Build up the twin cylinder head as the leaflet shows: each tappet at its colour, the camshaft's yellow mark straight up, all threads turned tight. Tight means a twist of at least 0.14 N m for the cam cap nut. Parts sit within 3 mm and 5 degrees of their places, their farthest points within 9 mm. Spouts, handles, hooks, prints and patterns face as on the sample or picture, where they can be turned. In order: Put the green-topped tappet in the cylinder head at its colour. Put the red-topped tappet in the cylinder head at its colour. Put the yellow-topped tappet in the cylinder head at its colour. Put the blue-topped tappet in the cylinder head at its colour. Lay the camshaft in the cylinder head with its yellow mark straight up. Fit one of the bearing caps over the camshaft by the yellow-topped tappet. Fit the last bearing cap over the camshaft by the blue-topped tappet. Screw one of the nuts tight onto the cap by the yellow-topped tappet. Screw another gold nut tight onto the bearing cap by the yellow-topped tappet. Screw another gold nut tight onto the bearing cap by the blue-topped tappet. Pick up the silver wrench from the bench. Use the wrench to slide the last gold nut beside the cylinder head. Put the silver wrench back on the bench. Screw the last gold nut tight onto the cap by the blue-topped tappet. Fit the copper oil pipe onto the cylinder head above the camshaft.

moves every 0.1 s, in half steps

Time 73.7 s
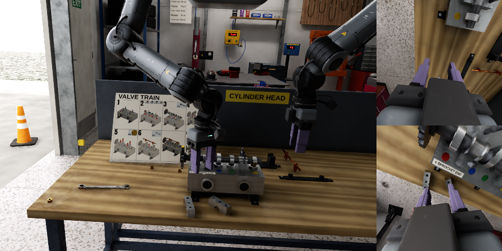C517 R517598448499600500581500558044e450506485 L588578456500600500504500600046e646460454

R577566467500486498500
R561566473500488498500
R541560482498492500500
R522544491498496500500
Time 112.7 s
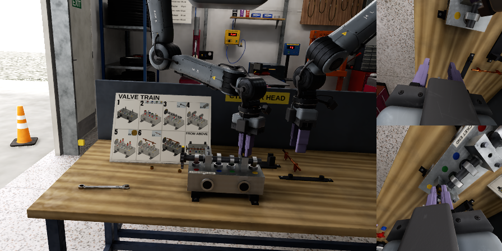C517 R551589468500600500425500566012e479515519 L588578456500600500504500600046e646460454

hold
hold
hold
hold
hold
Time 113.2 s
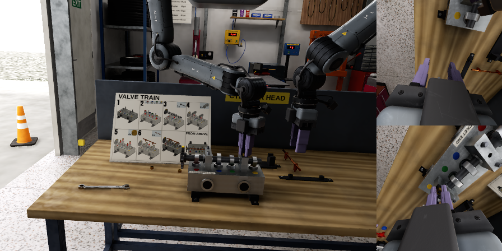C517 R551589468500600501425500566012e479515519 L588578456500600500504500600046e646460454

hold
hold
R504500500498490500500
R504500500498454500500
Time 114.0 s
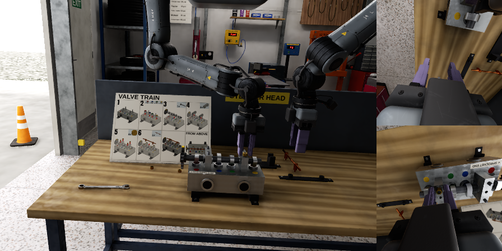C517 R550589468499600500401499489022e476516516 L588578456500600500504500600046e646460454

R500502500502398500500
R502500500500398500500
R500500500500398500500
R500500500502400500500e499496470
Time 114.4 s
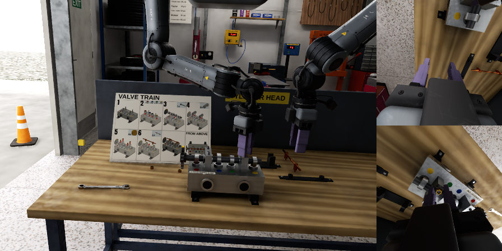C517 R550589468499600500438499422022e475515512 L588578456500600500504500600046e646460454

R500500500502400500500
R500498498500398500500
R502500502500398500500
R500500502502400500500
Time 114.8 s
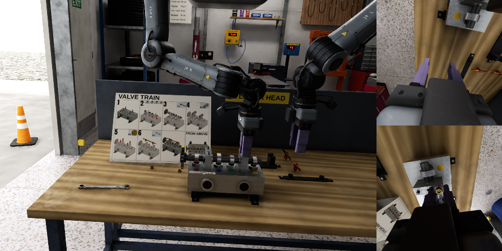C517 R550589468500600499502499400022e475514504 L588578456500600500504500600046e646460454

R502500500502400500500
R502500498500398500500
R500500500500398500500
R498500500502400500500
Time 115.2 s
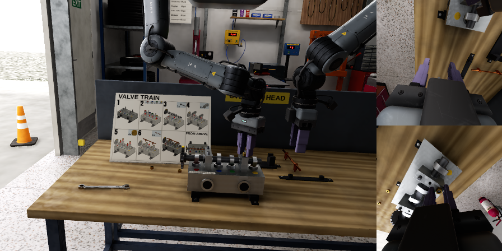C517 R550589468500600499578500438022e476511492 L588578456500600500504500600046e646460454

R500500500502400500500
R500500500500398500500
R500500500500398500500
R500500500500400500500
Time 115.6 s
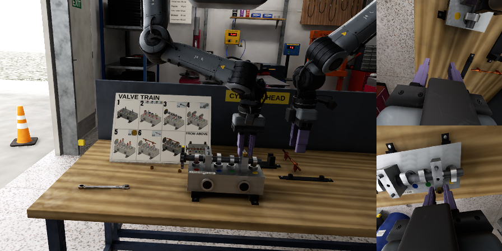C517 R550589468500600500599500511022e476505479 L588578456500600500504500600046e646460454

R502500500500400500500
R500500500502398500500
R500498500502398500500
R500498500500400500500e513474465
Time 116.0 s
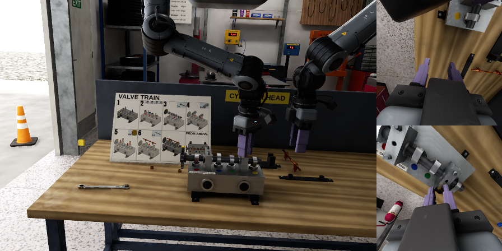C517 R550589468500600500562500578022e478498468 L588578456500600500504500600046e646460454

R502500502500400500500
R502500502500398500500
R500500498500398500500
R498500498500398500500
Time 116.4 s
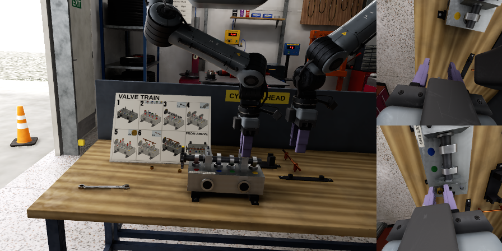C517 R550590468500600500489500599022e482491461 L588578456500600500504500600046e646460454

R500500500502398500500
R500500502502398500500
R502498500500406500500
R500498500500442500500
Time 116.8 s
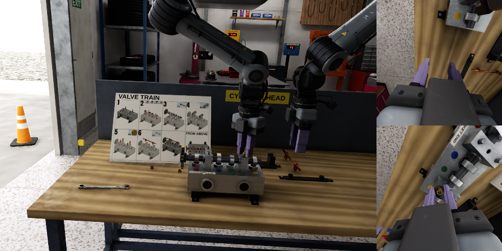C517 R550589468500600500430500572022e487483455 L588578456500600500504500600046e646460454

Re500498500
hold
R500502500500500500478
hold
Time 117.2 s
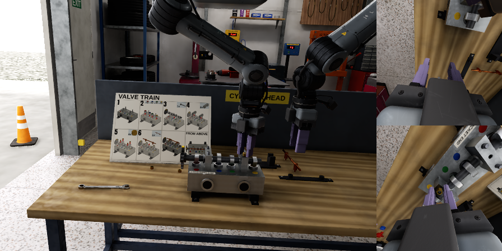C517 R550589468500600500424500565022e487483455 L588578456500600500504500600046e646460454

R500500500
hold
hold
hold
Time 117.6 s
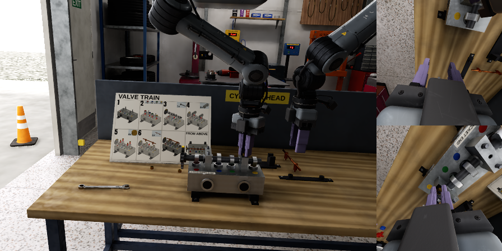C517 R550589468500600500424500565012e487483455 L588578456500600500504500600046e646460454

R500500500500508500500
R500500500500544500500
R500500500500582500500
R500500500500598500500
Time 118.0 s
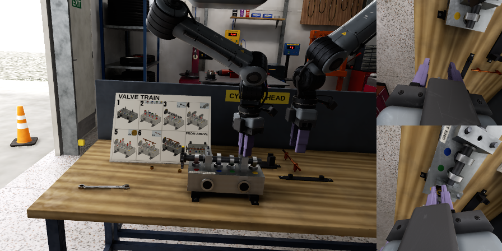C517 R550589468500600500449500586012e485486457 L588578456500600500504500600046e646460454

R500500500500602500500
R500500500500602500500
R500500498500602500500
R500500498500602500500
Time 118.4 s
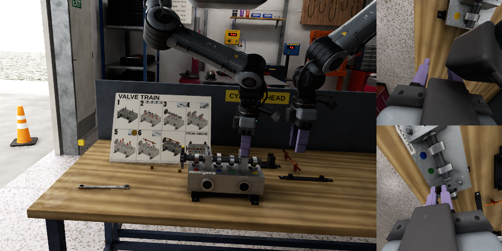C517 R550590468500600500525500597012e481494463 L588578456499600500504500600046e646460454

R500500498500602500500e484536541
R500500498500602500500
R500500498500602500500
R500500498500602500500
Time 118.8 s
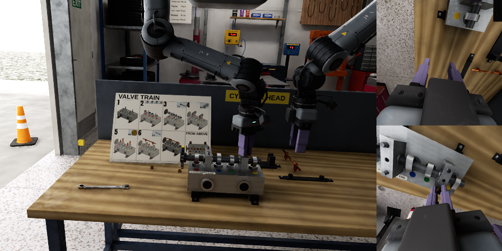C517 R550590468500600500591500542012e478501472 L588578456500600500504500600046e646460454

R500500498500602500500
R500500496500602500500
R500500496500602500500
R500500496498602500500e494530560
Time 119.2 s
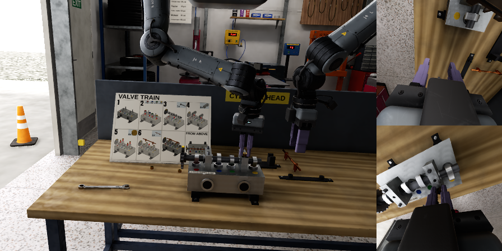C517 R551590468500600500594500465012e476507483 L588578456500600500504500600046e646460454

R500500496498602500500
R500500496500602500500
R498500496500602500500
R498500498500600500500
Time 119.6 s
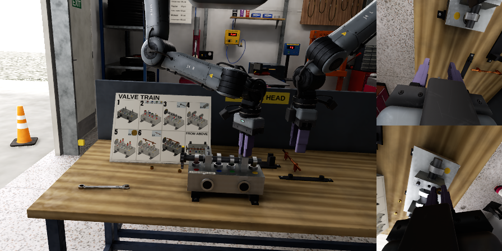C517 R551590468500600500542500409012e476512496 L588578456500600500504500600046e646460454

R498500498500600500500
R498500498500602502500
R498500498500602502500
R498500498500602500500
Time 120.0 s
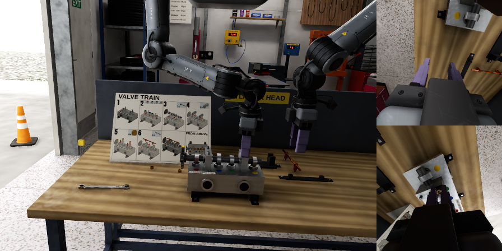C517 R551590468500600500474500403012e475515507 L588578456500600500504500600046e646460454

R498500498500600500500
R498500498500600500500
R498500498500602500500
R498500498500602500500
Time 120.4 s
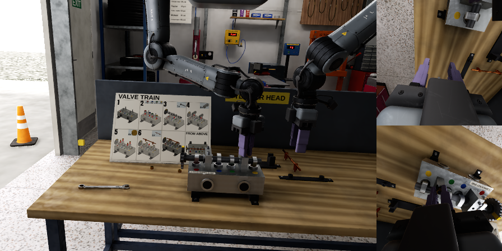C517 R551590468500600500413500450012e475515513 L588578456500600500504500600046e646460454

R498500498500600500500
R498500500500600500500
R498500500500600500500
R498500500500600500500
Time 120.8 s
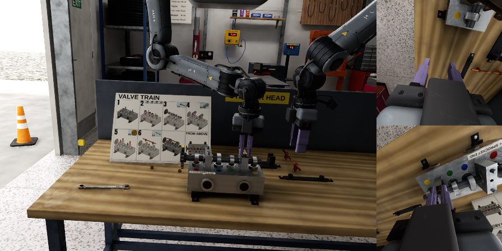C517 R551590468500600500406500535012e477516517 L588578456500600500504500600046e646460454

R500500500500594500500
R500500500500558500500
hold
R500500498500502500500
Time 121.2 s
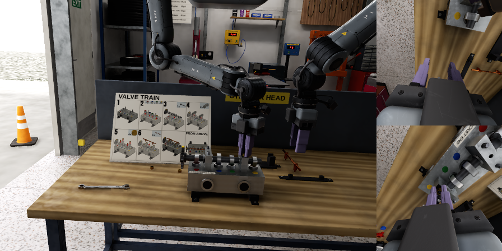C517 R550590468500600500424500565012e479515519 L588578456500600500504500600046e646460454

hold
R500500498500500500510
hold
hold
hold
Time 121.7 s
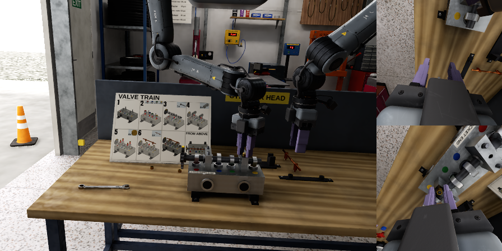C517 R550590468500600500425500566022e480515519 L588578456500600500504500600046e646460454

R500500500
hold
R500498502500492500500
R500498500500456500500
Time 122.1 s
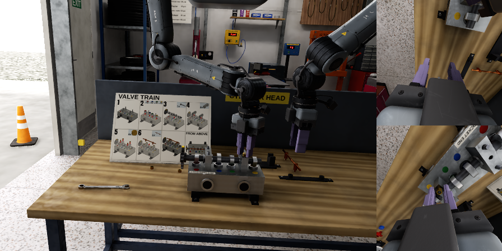C517 R550590468500600500423500564022e479515519 L588578456500600500504500600046e646460454

R500500500500418500500
R500500498500400500500
R500500500500398500500
R500500500500398500500
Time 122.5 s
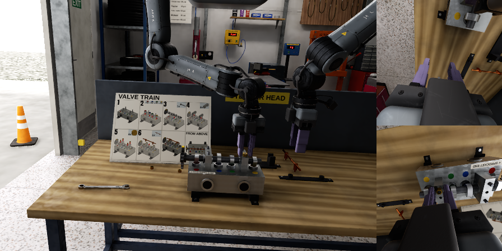C517 R550590468500600500401500489022e476516516 L588578456500600500504500600046e646460454

R500500500500398500500
R500500500500400500500
R500500500502400500500e497498472
R500500500502400500500
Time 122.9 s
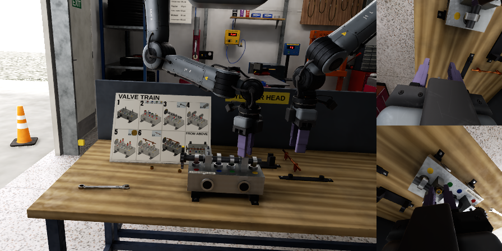C517 R550590468500600500437500422022e475515511 L588578456500600500504500600046e646460454

R502500498500398500500
R502500502500398500500
R500500500502400500500
R500500500502400500500
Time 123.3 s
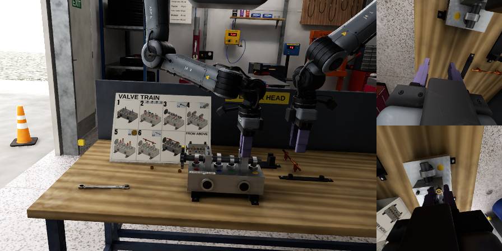C517 R550590468500600500501500400022e475514503 L588578456500600500504500600046e646460454

R502500500500398500500
R500500500500398500500
R500500500502400500500
R500500500502400500500
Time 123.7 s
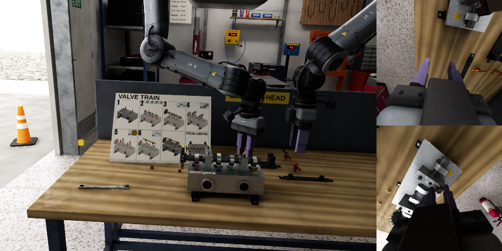C517 R550590468500600500572500430022e476511492 L588578456500600500504500600046e646460454

R500500500500400500500
R498500500500400500500
R500500500500398500500
R502500500500398500500
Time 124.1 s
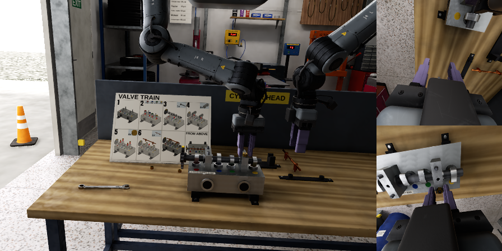C517 R550590468500600500600500501022e476505479 L588578456500600500504500600046e646460454

R500500500500400500500
R500498500502398500500
R502498500502398500500
R502500500500400500500
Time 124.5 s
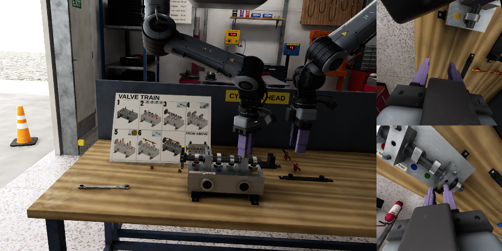C517 R550590468500600500570500572022e479498468 L588578456500600500504500600046e646460454

R500500500500400500500
R500500500500398500500e515470469
R500500500500398500500
R500500502500398500500
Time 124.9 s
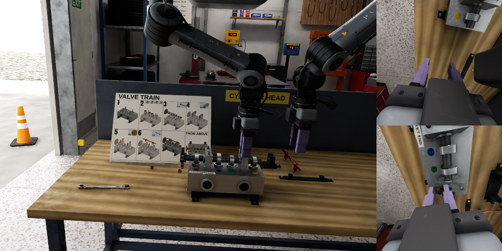C517 R550590468500600500489500599022e482491461 L588578456500600500504500600046e646460454

R502498500500398500500
R500500500502398500500
R500500500502406500500
R500500500500442500500
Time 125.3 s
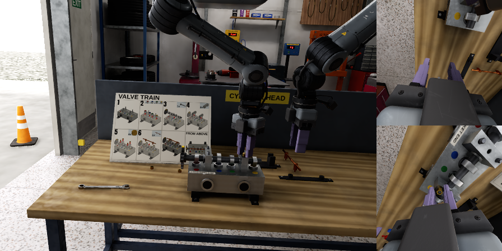C517 R550590468500600500427500568022e487483455 L588578456500600500504500600046e646460454

R500500500500480500500
hold
R500498500500500500478
hold
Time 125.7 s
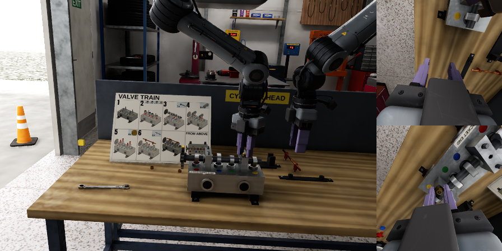C517 R550590468500600500424500565022e488482454 L588578456500600500504500600046e646460454

hold
hold
hold
hold
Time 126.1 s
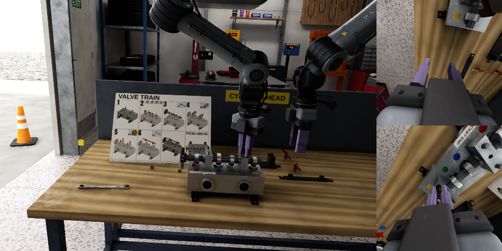C517 R550590468500600500424500565012e488482454 L588578456500600500504500600046e646460454

R500500500500508500500
R500500500500546500500e487522515
R500500500500586500500
R500500500500602500500
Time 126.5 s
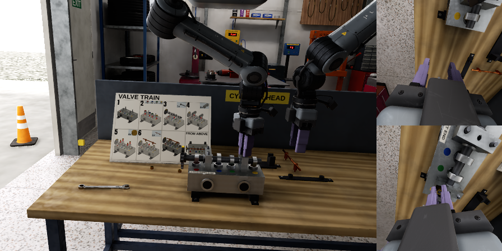C517 R550590468500600500459500591012e485486457 L588578456500600500504500600046e646460454

R500500500500604500500
R502500500500604500500
R502500498500604500500
R502500498500604500500
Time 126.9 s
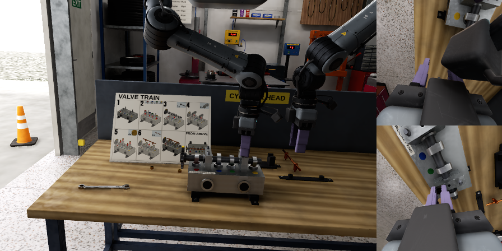C517 R550590468500600500528500596012e481493463 L587578456499600500504500600046e646460454

R502500498500604500500e482538541
R500500498500604500500
R500500498498604500500
R500500498498604500500
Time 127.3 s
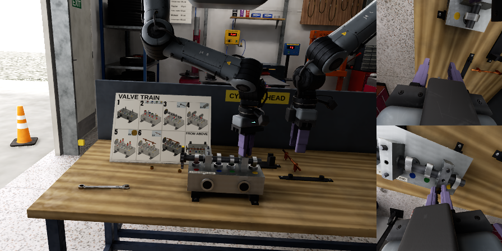C517 R550590468500600500593500538012e478501472 L588578456500600500504500600046e646460454

R500500496500604500500
R500500496500604500500
R500500496498606500500e492530558
R500500496498604500500
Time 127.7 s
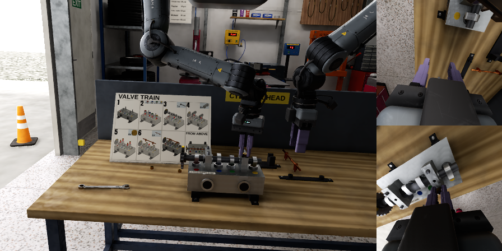C517 R551590468500600500591500459012e476508484 L588578456500600500504500600046e646460454

R500500496500604500500
R498500496500604500500
R498500496500604500500
R498500496500604500500
